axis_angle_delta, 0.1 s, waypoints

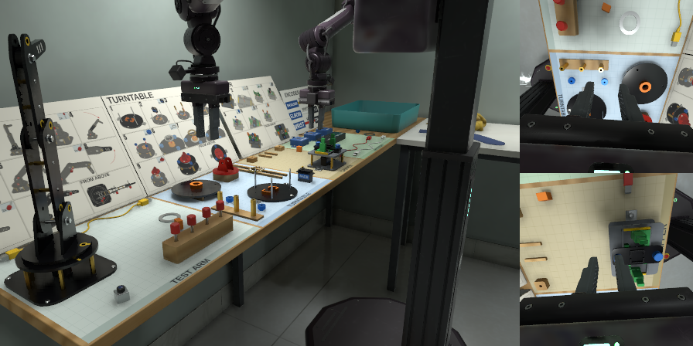R 337 -138 129, 1 0 -100, -100 0 -1, 23. L 362 396 196, 0 0 -100, 100 -6 0, 34. Base. Camera -246 1094 387, 53 -79 -30, -84 -55 -1

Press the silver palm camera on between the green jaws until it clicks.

right position: 6.7 -7.3 0.2; rotation: -0.91 0.41 -0.06 0.3
left position: -2.8 8.9 -2.4; rotation: 0.02 -0.04 -1.00 4.8
base: 0.0 0.0 0.0
